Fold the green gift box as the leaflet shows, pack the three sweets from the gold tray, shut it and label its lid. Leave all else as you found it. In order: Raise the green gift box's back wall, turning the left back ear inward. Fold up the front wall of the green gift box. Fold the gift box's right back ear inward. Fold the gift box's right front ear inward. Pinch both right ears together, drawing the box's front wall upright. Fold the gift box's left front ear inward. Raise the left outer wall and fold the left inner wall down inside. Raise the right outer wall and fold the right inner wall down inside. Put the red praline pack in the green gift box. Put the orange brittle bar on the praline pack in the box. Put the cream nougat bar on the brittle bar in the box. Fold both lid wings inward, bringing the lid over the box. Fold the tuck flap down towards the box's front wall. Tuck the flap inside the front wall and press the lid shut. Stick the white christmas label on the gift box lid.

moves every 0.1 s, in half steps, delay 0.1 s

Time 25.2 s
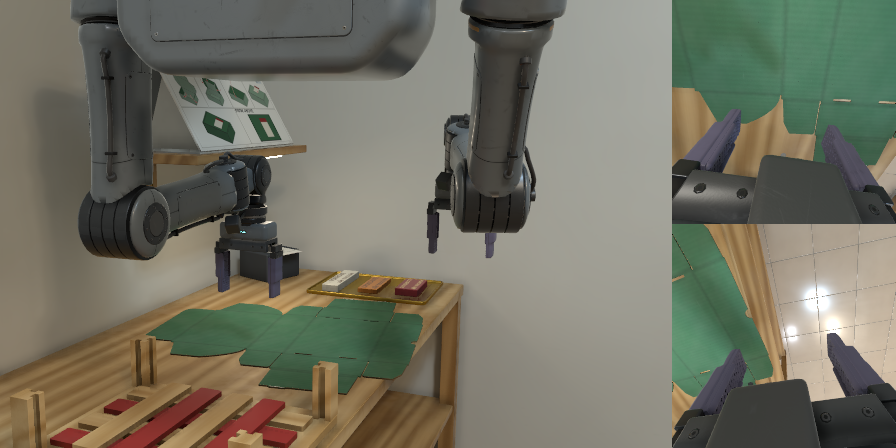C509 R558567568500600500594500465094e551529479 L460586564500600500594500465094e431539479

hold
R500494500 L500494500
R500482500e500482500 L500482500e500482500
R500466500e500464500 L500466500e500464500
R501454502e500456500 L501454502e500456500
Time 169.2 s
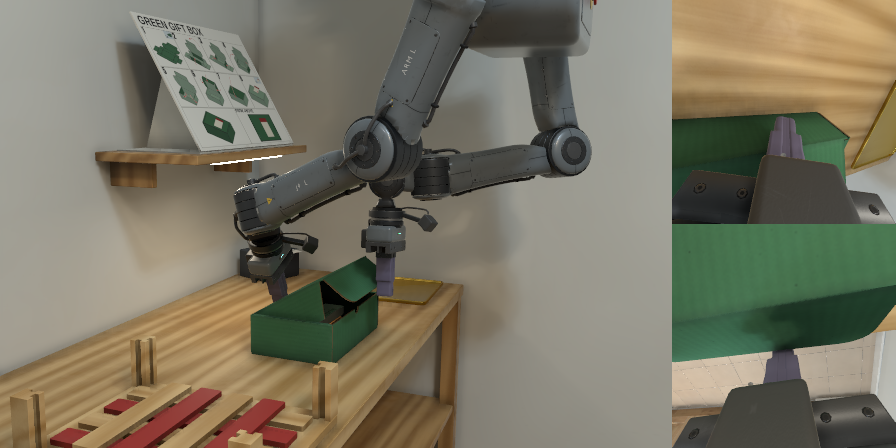C509 R523589575498599490538510592000e610521600 L473599595516591539534458584000e518516515

R468514513506500517500
R468514513508500519500
R467510515509502521500
R471508514509502521500
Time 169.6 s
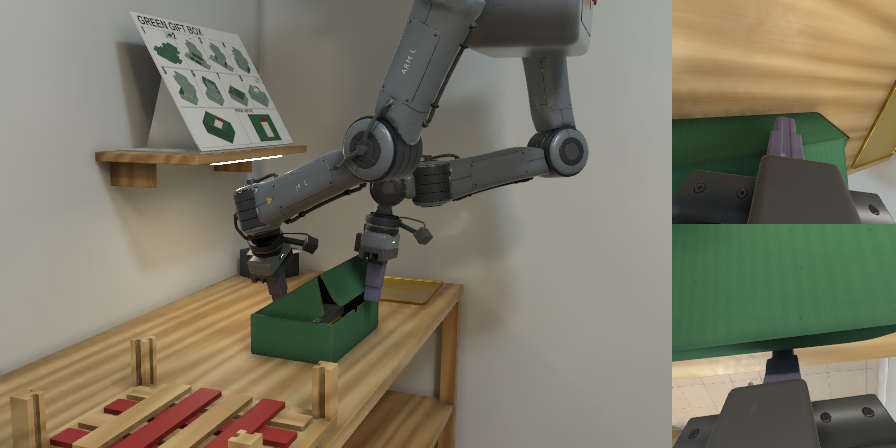C509 R517593577485599495536510593000e610522603 L473599595516591539534458584000e518516515

R480512510507500515500
R492516505
R498512501
hold
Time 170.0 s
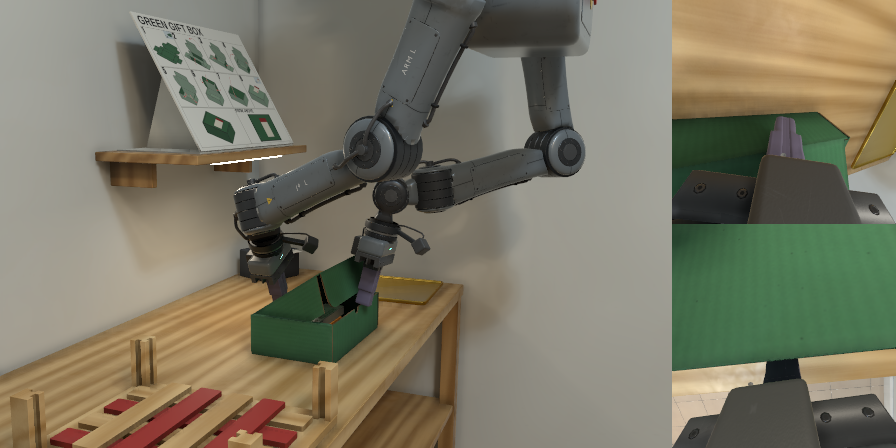C509 R514595579477597498536510593000e609522605 L473599595516591539534458584000e518516515

hold
L490480488498500504500
L478456476495500508500
L473446472497498509500
L482446471497498509500
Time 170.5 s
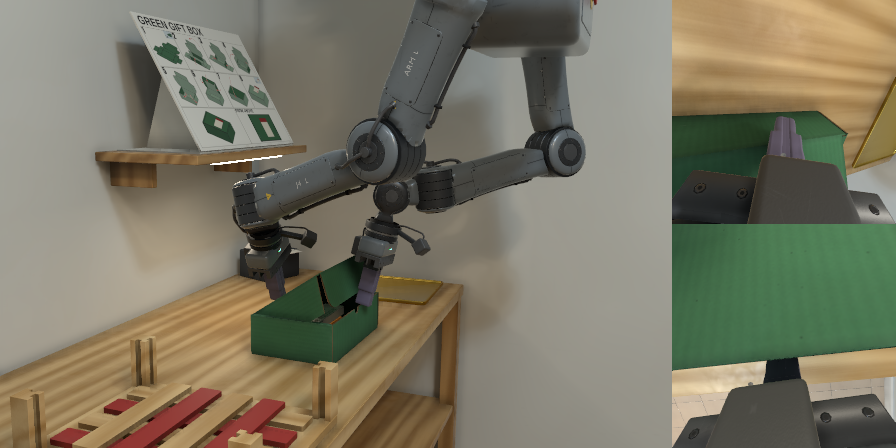C509 R514595579477597498536510593000e609522605 L471594592513592538535460585000e519517513

L511450462497500507500
L541454452496500505500
L556456450498500504500e572518482
L555460452498500504500
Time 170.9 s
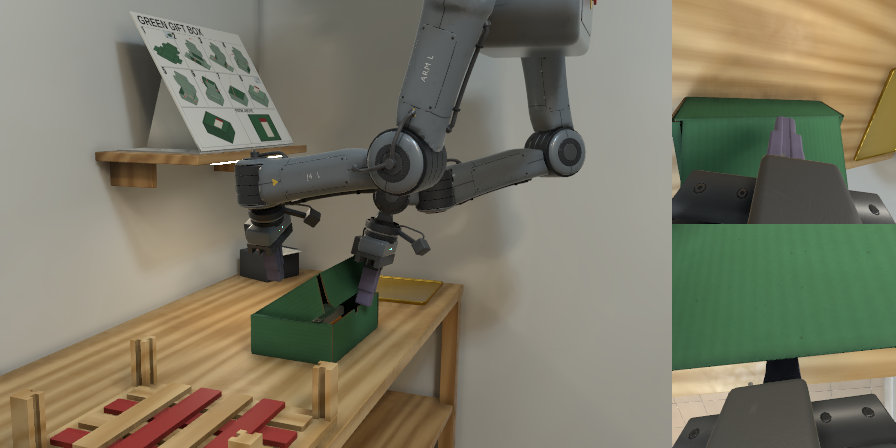C509 R514595579477597498536510593000e609522605 L473583584507593536537464586000e529521509

L547486465
L537516481
L526526488500500500500
L517524494
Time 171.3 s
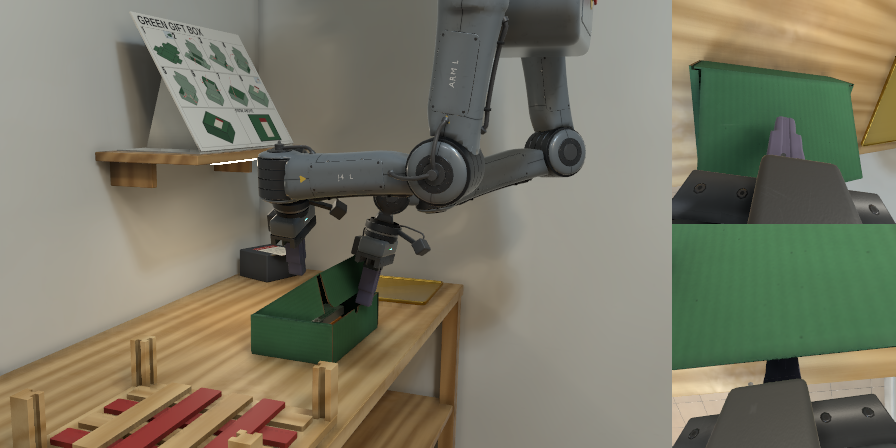C509 R514595579477597498536510593000e609522605 L483579576505594535537466586000e540523504

L513524494
L514528496
L514532496
R500504500 L512530497
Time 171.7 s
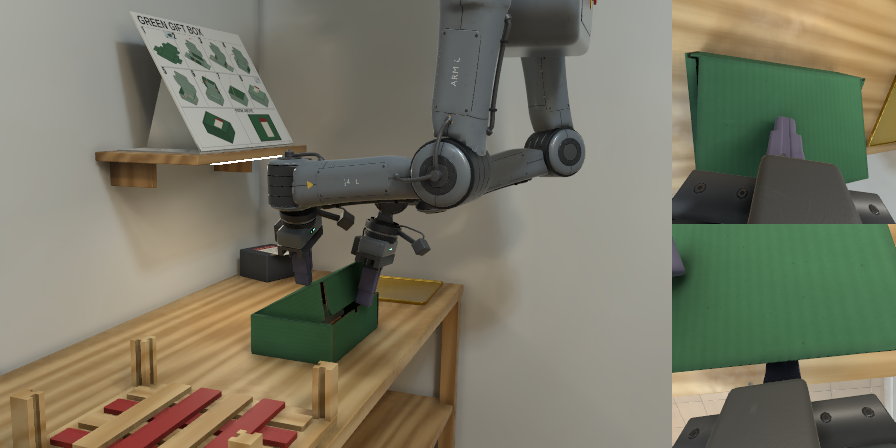C509 R514595579477597498536510593000e609522605 L485584575505594535537466586000e542523498

R503494501 L506520498
R512480500498498501500 L504512500
R530462490499498503500 L504514500
R549456480 L503518498
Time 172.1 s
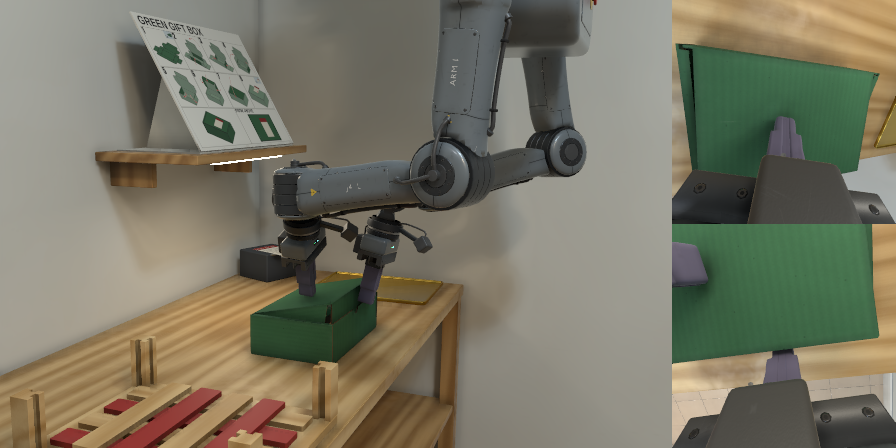C509 R515593579477597498535510593000e611522606 L487588574505594535537466586000e541524495

R549468480 L502520499
R531480489 L500520500
R513490494 L500518500
L499514498499500503500
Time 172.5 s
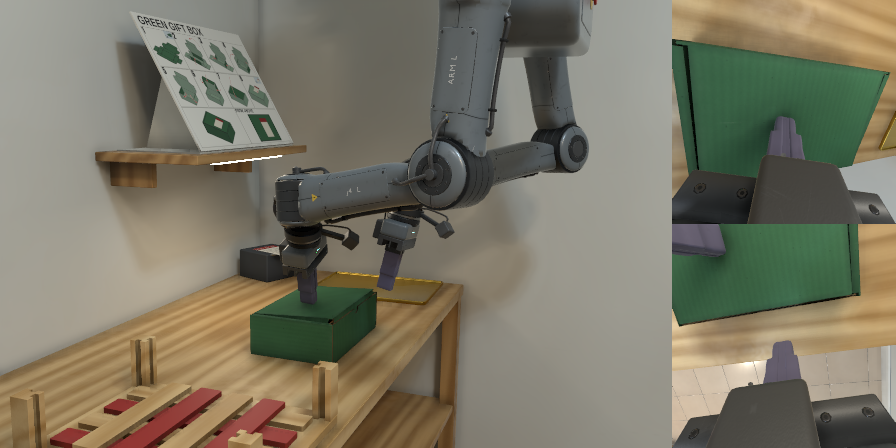C509 R524585575476597498535510593000e614520615 L488592574505594535537466586000e540523493

R500500500 L499494487499500510500
L498472475499500517500
L498460471500498522500
L498460475500498522500
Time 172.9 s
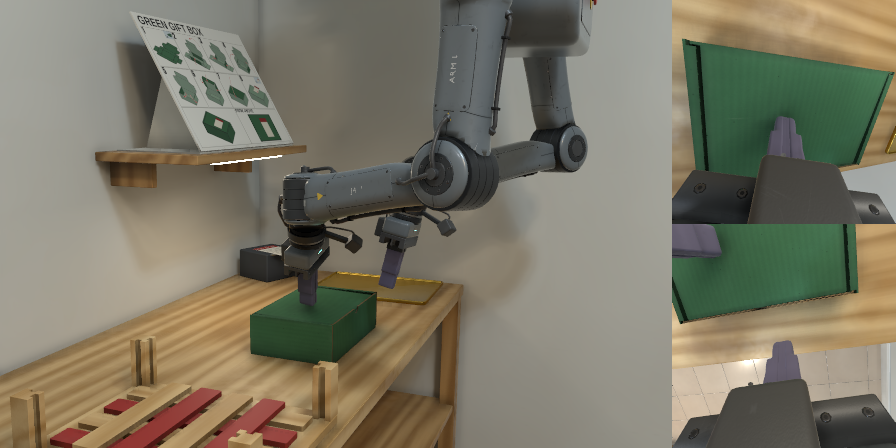C509 R524585575476597498535510593000e614520616 L487591571499594534539469586000e542523487

L500476486499500513500
L500492496500500504500
hold
L500500500
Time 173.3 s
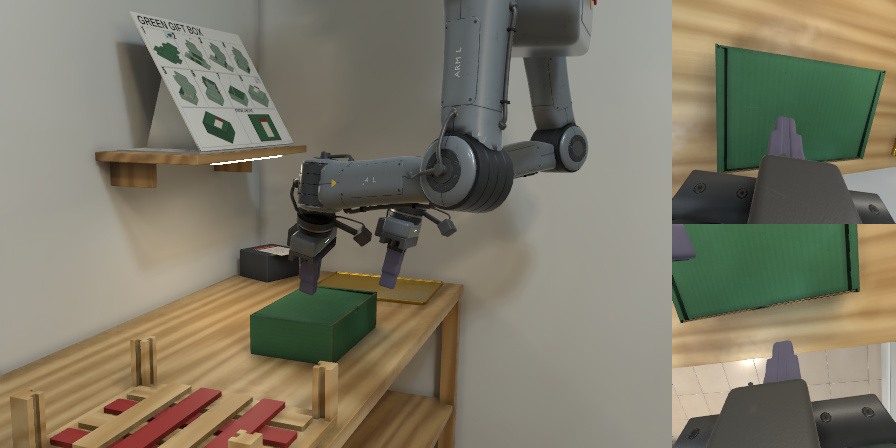C509 R524585575477597498535510593000e614520616 L487585568489593534542473587000e543522478

R499500506498502501524 L500498500500502500500
R491492537493518512500 L491492501501514509500
R482484571489536524500 L481486500504526517500
R481482589488542529500 L477484498505530518500
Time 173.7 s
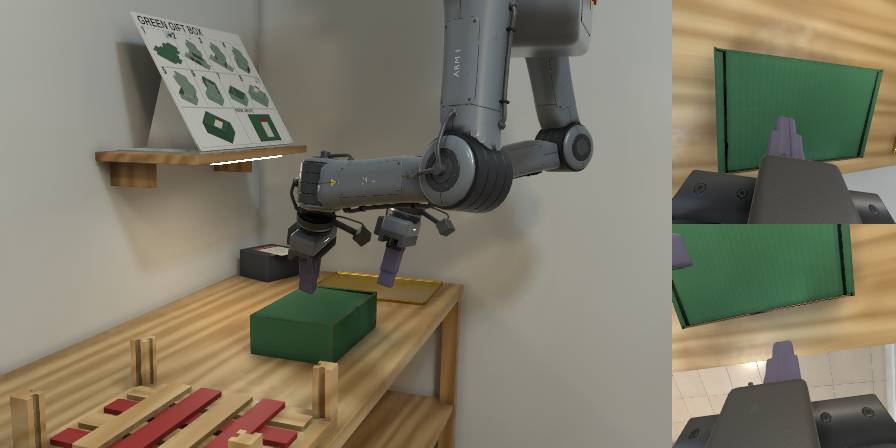C509 R523584579473596497540514591000e619519613 L486584568487593535546474585000e542522477

R480482594488544529500e562472453 L478482500503530519500
R479482597488544529500e547476465 L477480501503532519500
R479480597488544529500 L478482500505532518500
R482480593488544529500 L477482498505532518500
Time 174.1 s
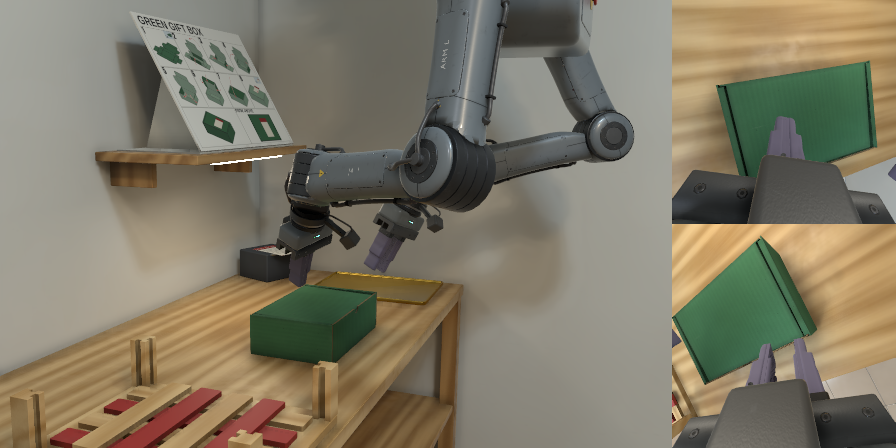C509 R519580599452588501562533572024e633513603 L482581568483590541568481570000e535520470

R482480593488544529500 L480482499503532519500
R479482597488544529500 L479482501503530519500
R475486597488542529500 L477482501505530518500
R466494598487542528500 L478482500505532518500
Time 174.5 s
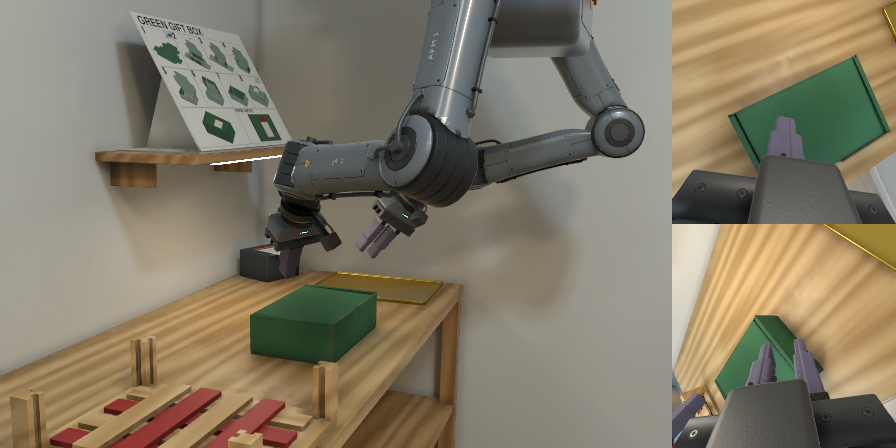C509 R514576620436576512572553544024e636511598 L477577567481586548585490551000e528517465

R458504601487542528500 L480484499505530518500
R451506601489540526500 L488490500502518511500
R454508601490540525500
R456506602489540526500
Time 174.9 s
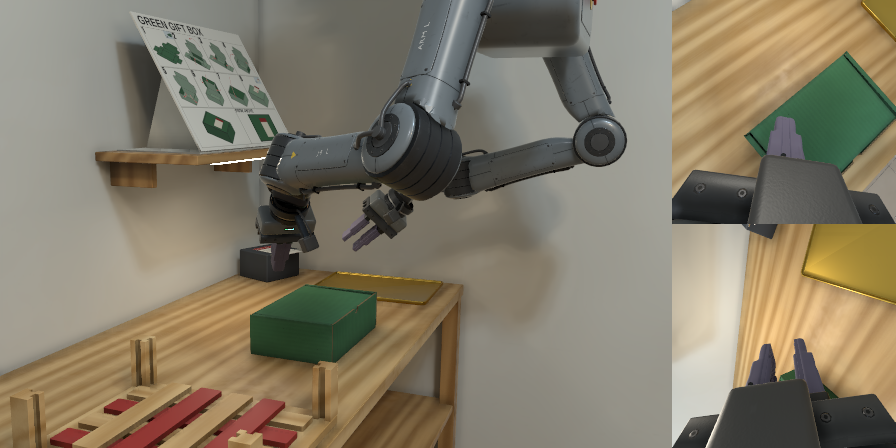C509 R505576642428564526568571515024e627516597 L473573567481582554594500533000e523514461

R457508599489540526500
R455508600489540526500
R456508602489540526500
R458508604489540526500e413516520
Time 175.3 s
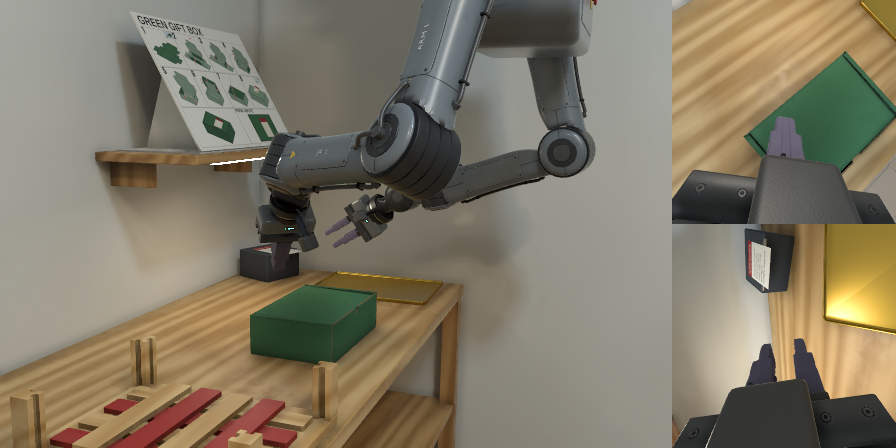C509 R495578665426552544553584489024e611521598 L473573567481582554594500533000e523514462

R461506594489538524500e414510522 L500500500
R477504556494524513500
R494502516
hold
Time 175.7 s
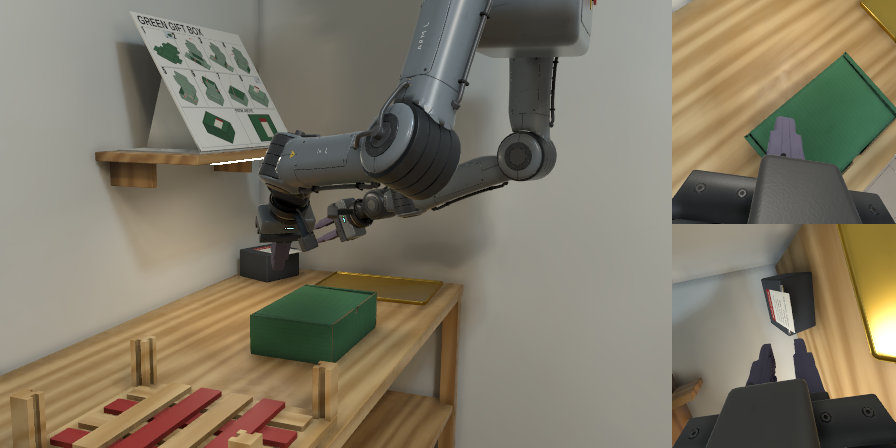C509 R487579683431543558533590472024e594523602 L473573568481582554594500533000e523514462

R502500499
R495502503
R483516514501500502500
R471530526502500503500
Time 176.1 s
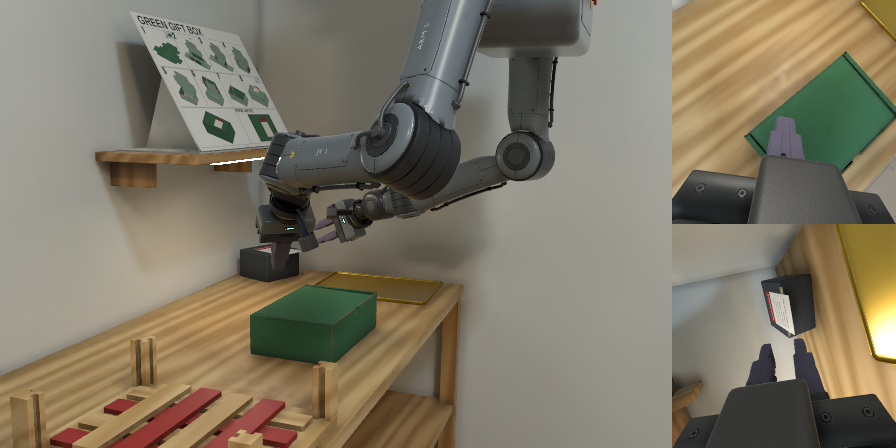C509 R487579684432544559533590472024e594524602 L473573567481582554594500533000e523514462

R465536530503498505500
R465538530505498504500
R467538531505500504500
R466534529502500503500
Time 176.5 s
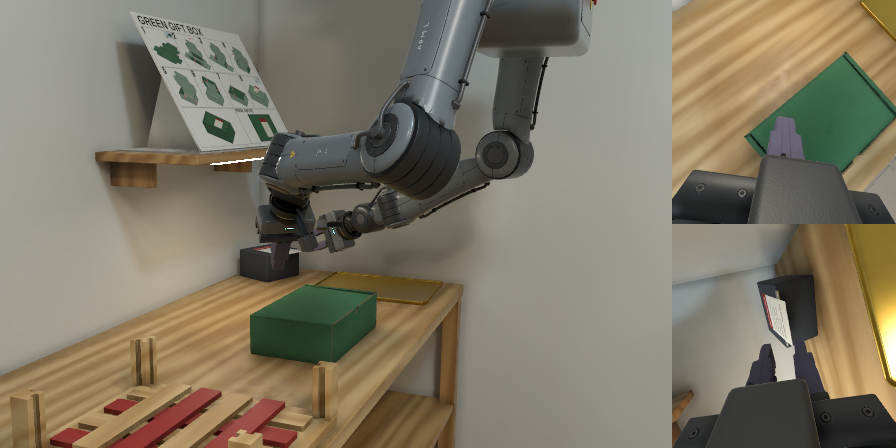C509 R480587690430540559530592474024e584523610 L473573567481582554594500533000e523514462

R470522527501498502500
R475510524
R477506520500500500500
R476504518
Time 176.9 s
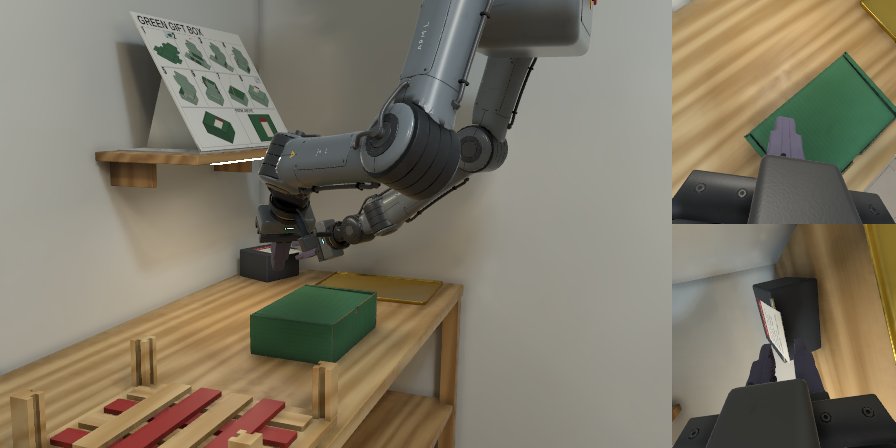C509 R473592696429537559529593476024e573521619 L473573567481582554594500533000e523514462

R477502520
R479500519
R488500510
hold
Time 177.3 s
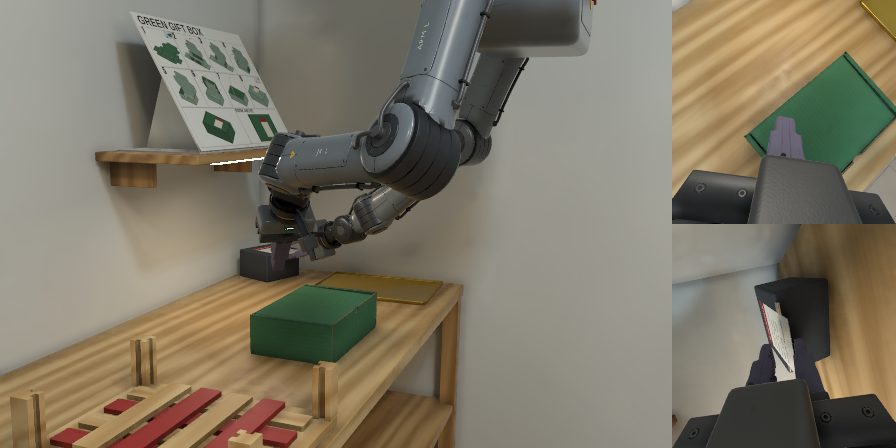C509 R468592700429537560529593476024e566518624 L473573567481582554594500533000e523514462

hold
hold
R500500500500500500476
hold
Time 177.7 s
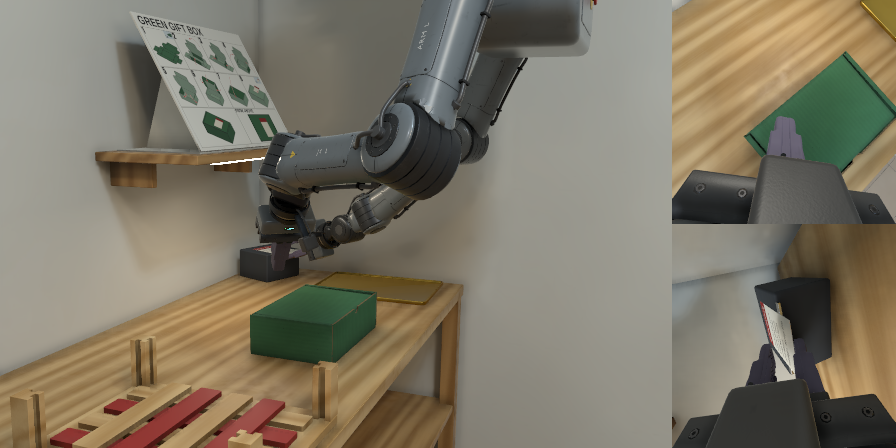C509 R468592700429537560529593476024e565517624 L473573567481582554594500533000e523514462

hold
hold
hold
hold
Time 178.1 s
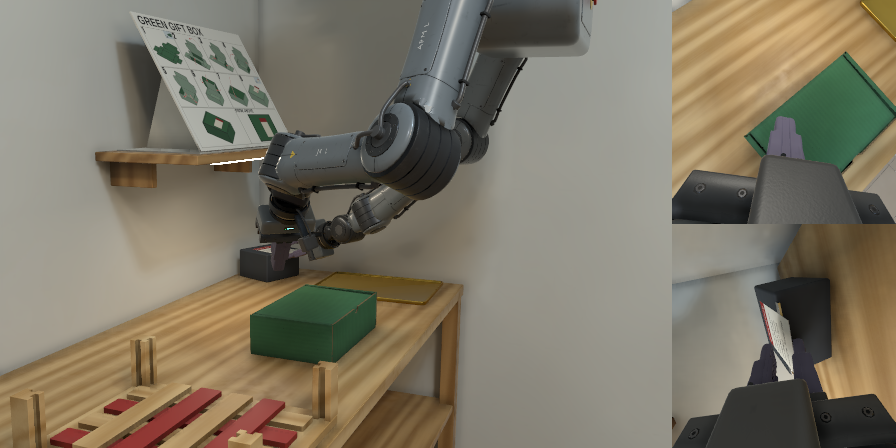C509 R468593700429537560529593476014e565517624 L473573567481582554594500533000e523514462

hold
hold
hold
hold
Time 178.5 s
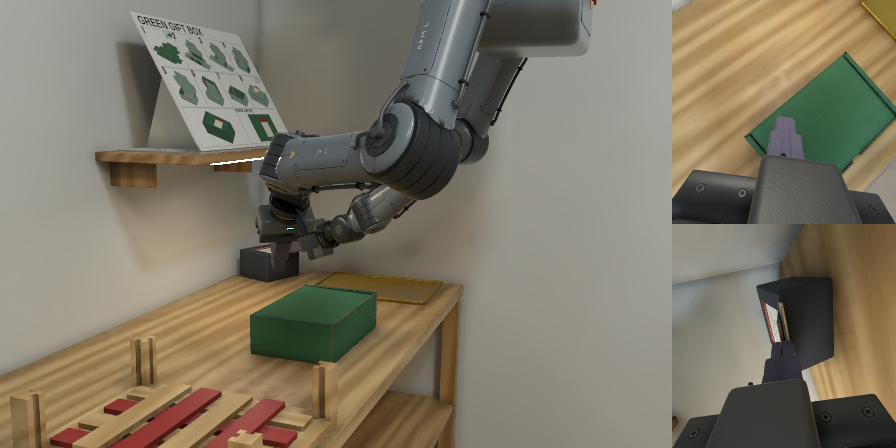C509 R468592700429537560528593476000e565517624 L473573567481582554594500533000e523514462

R505502497
R509500492
R517498486
R521496481
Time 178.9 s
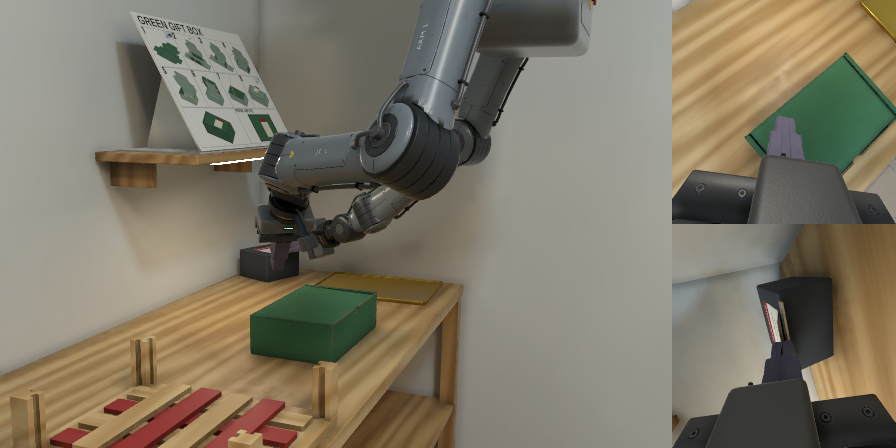C509 R469592699429537560528593476000e566518623 L473573568481582554594500533000e523514462

R524486478
R530482473
R542480466
R551478457e571514452
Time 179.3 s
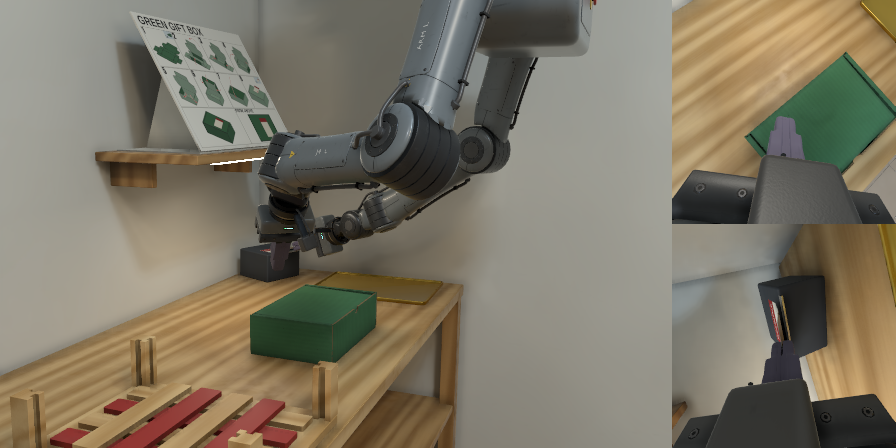C509 R475589694429537560529593476000e575521616 L473573568481582554594500533000e523514462

R557472451
R554466451
R547472436500494500500
R538480418500488500500
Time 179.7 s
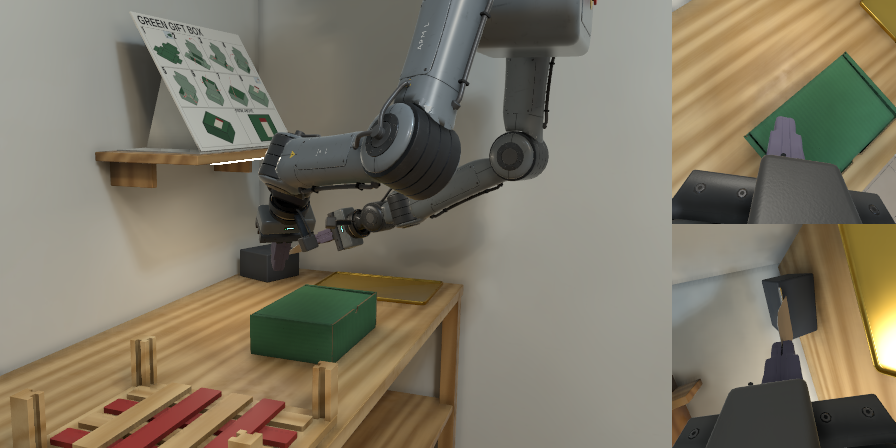C509 R487582683429538559529593476000e591524604 L473573567481582554594500533000e523514462

R532484406501486502500
R530484402501484502500
R527486402500484500500
R527486402500484500500e560480464
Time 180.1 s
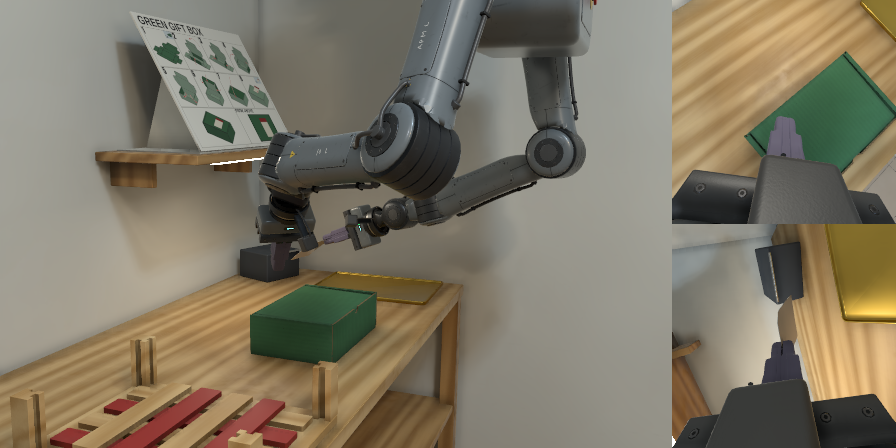C509 R495578662423538551532593479000e606521593 L473573567481582554594500533000e523514462

R526486400501482502500
R529486401501482502500
R529486401500484500500
R526488400500484500500
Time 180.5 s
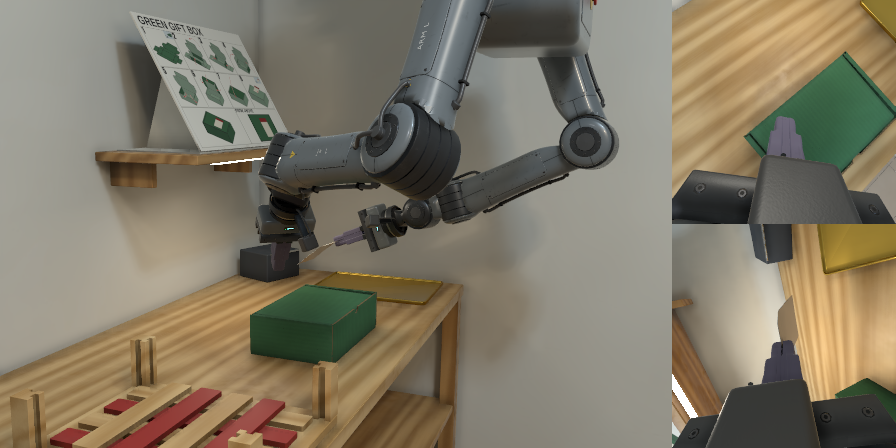C509 R501575640417538540534593484000e619516584 L473573567481582554594500533000e523514462

R517490401500486500500
R505492401500490500500e529480486
R490496399e518490498
R482500402e502500503
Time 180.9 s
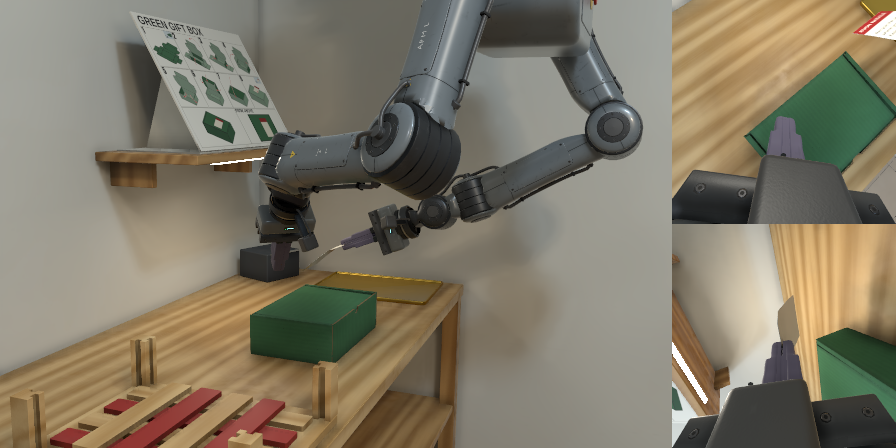C509 R504573618414538533536593487000e628510578 L473573567481582554594500533000e523514462

R478500400e492504498
R477500403e484508498
R478502414e478512502
R479504428e474514507
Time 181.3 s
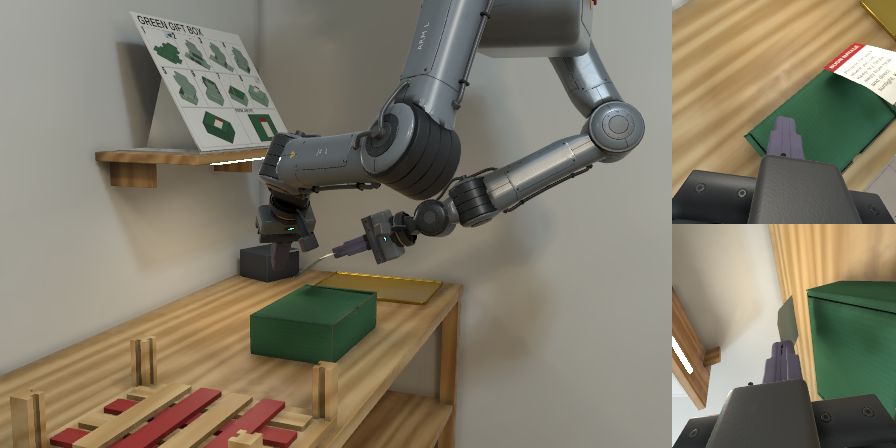C509 R499573596413538533535593487000e627511578 L473573567481582554594500533000e523514462

R480506439e470514505
R482508450e471512500
R488504470e483508499
Re493502500
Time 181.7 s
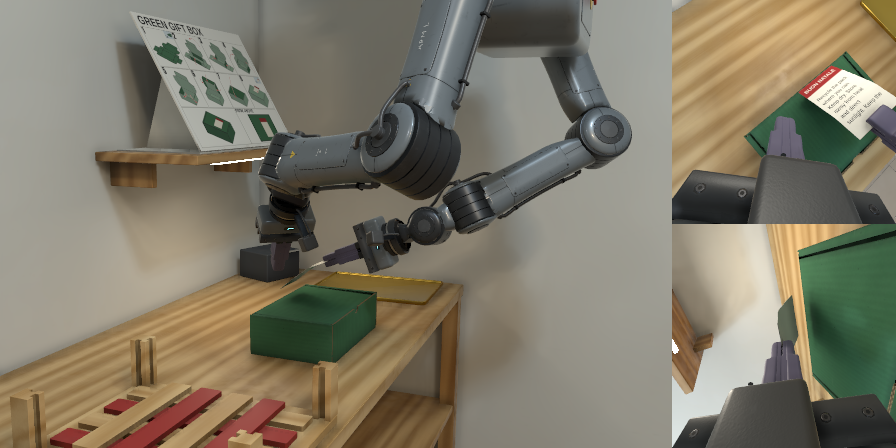C509 R495575584413538533535593487000e621513579 L473573567481582554594500533000e523514462

hold
L500500500
hold
hold
R501502502
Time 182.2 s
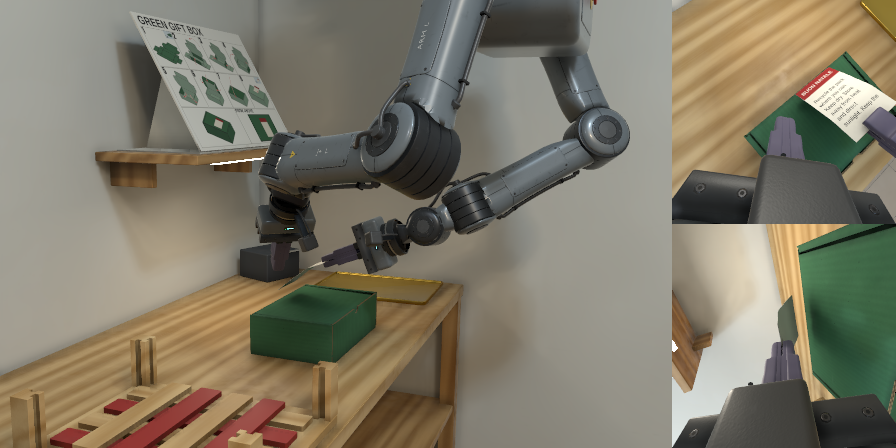C509 R495574583413538533535593487000e620514579 L473573567481582554594500533000e523514462

hold
hold
hold
R503510498498496501500 L508508519
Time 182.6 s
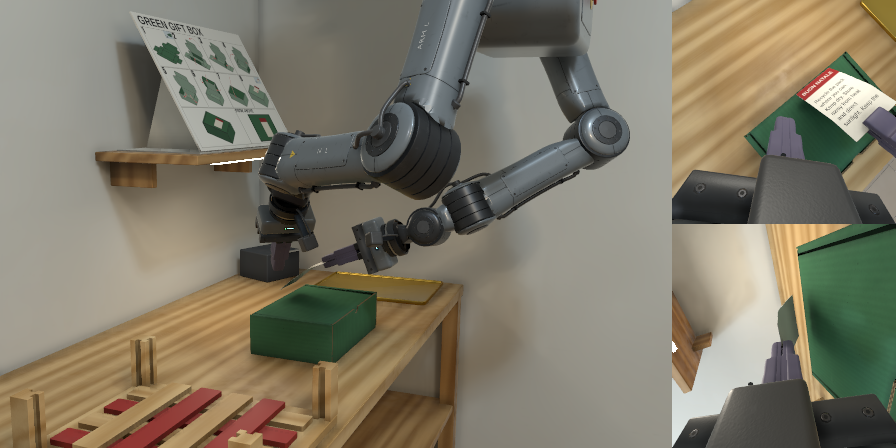C509 R495575583413538533535593487000e620514579 L473573567481582554594500533000e523514462

R508518495497494502500 L516516540
R512520497498496501500 L521518551
R513518494 L519516547
R512518492 L517516544
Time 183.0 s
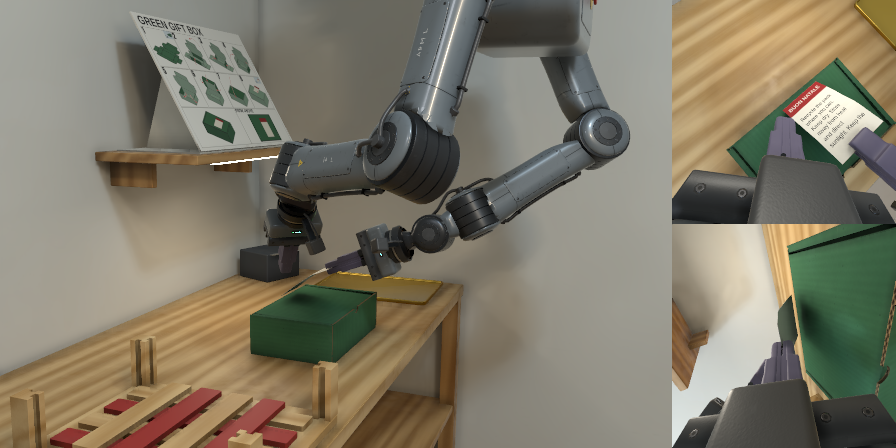C509 R497578583412538530535593487000e621514580 L476577576481582554594500533000e524516467

R511520495 L518516546
R511522498 L519516547
R509520496 L517518544
R509520496 L514522536
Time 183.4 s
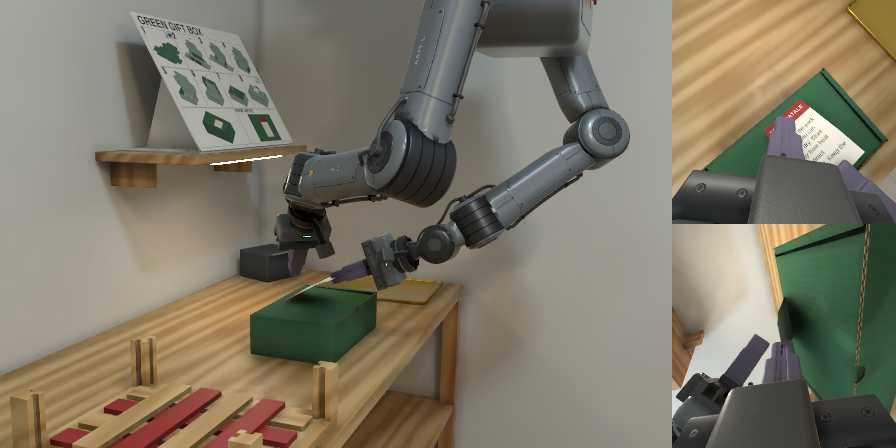C509 R499583581412537530535593487000e621514580 L480580586482582554594500533000e524519475

R508520497 L510526527
R507522496 L506532513
R507522496 L503536505
R507522496 L500532500
